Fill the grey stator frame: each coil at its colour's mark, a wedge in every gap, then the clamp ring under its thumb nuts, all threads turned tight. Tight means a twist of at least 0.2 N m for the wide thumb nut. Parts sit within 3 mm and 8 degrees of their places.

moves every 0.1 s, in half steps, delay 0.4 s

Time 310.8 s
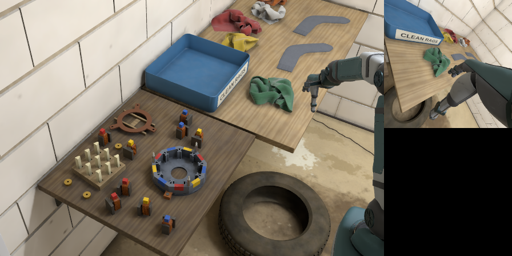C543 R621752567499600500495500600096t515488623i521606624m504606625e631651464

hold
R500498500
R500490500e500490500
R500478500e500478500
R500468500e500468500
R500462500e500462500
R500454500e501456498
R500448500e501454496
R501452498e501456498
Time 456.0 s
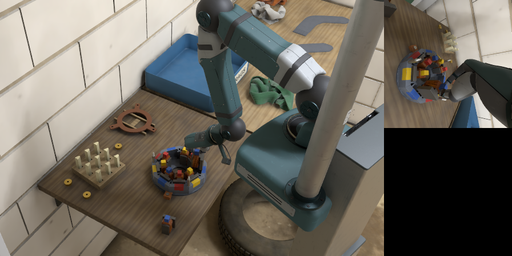C543 R517768511508590543401502514004t516533624i516559626m507545563e522635504

R508460502
R524464511500508500500
R543482523499516502500
R566498539501526502500
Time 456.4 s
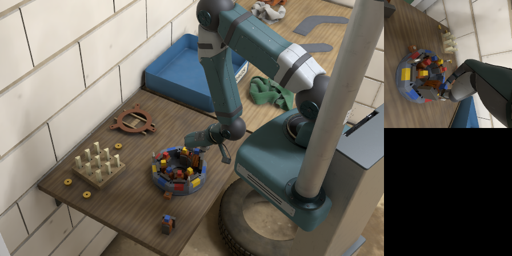C543 R517768511508590543401502514004t516533624i516559626m507545563e522634504

R579510549501530502500
R571532540502528501500
R552554528500520500500
R527570514
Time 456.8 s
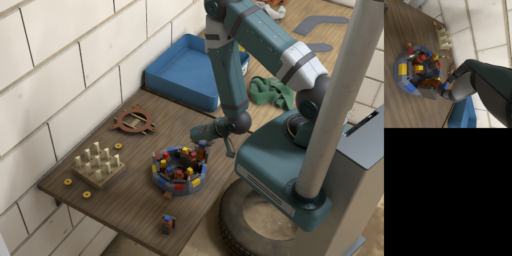C543 R523762514510590542403501522004t516533624i516559626m507545563e526628506

R508572507
R501558502
R502538501
R502522499
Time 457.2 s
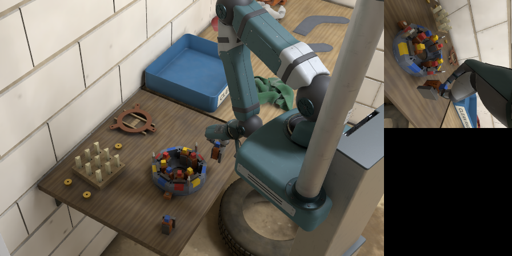C543 R536771522517590540408500539004t516533624i516559626m507545563e535638518

R501514498
R500510500500500500500t499513496i502488495
R500508500
R499506498
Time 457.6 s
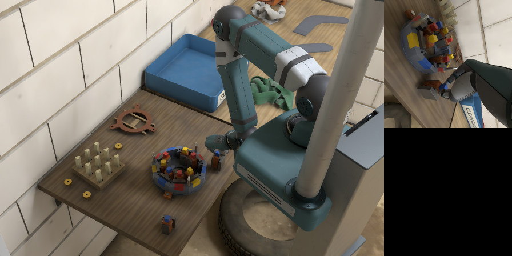C543 R537782522517590540408500539004t516533624i516559626m507545563e534651522

R499506496t501509497i502490497
Rt501503499i501497499
R498506499500500500500t502499500i500501500
Rt501497500i499504500
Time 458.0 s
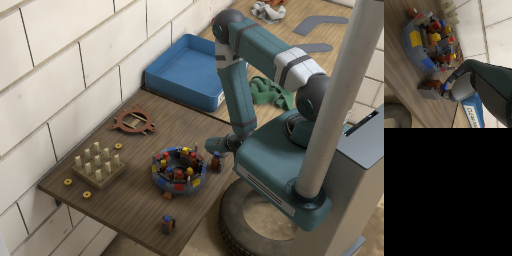C543 R537784522517590540408500539004t514533624i516559625m507545563e534654522

Rt501496500i499506500
Rt500493500i499509500m500498503
Rm500499503
Rt500497500m499499507
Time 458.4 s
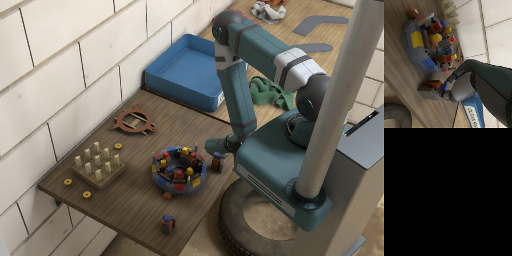C543 R537785521517590540408500539006t515531624i516559625m507545563e534655522

Rm499499507
Rm500498505
Rm500499503
Rm500500502
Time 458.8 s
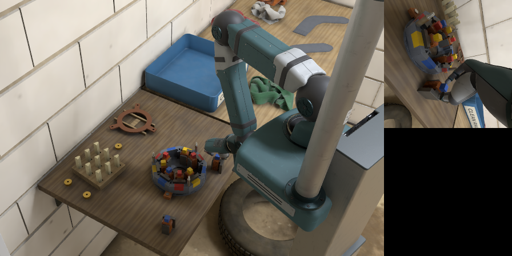C543 R537785522517590540408500539016t515524624i515568625m507544566e534655522

hold
R501496498
R501478498m500501501
R502462499i500501500m500501502
R507464492t501504500i501497500m500501501
R513478485t500502500i500498500m500501501
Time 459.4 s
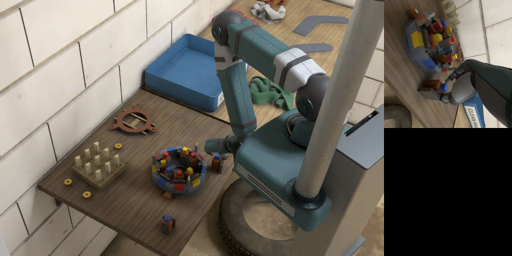C543 R537785522517590540408500539016t515524624i515569625m506542573e534655521

R512490489t500504499i500496499m500501500
Rt500499500i500501500
Rt500504499i500496499m500500499
Rt501508498i501492498m500500497
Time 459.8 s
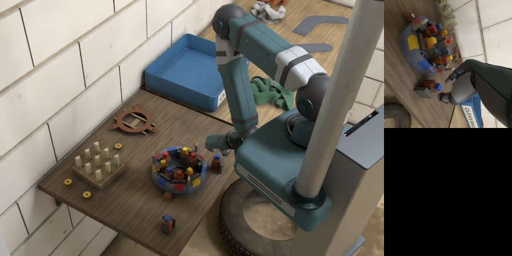C543 R537779521517590540408500539016t515525624i515570625m506543574e534650521

Rt501512497i501489497
Rm500500497
Rt499492502i499507502m500500502
hold
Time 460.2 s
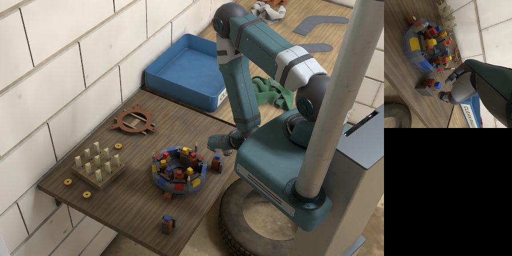C543 R539778519517590540408500539013t515527624i516567625m506544574e534649521

R498502499502498501500
R493506502509488497500m500500502
R489514503517480493500
R489522503514484496500
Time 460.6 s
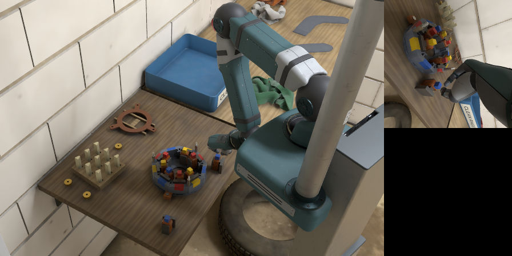C543 R539778519517590540408500539000t516537622i516559623m506544571e534649521

R494528500
R498524499
R500516500500500500500
R500508500
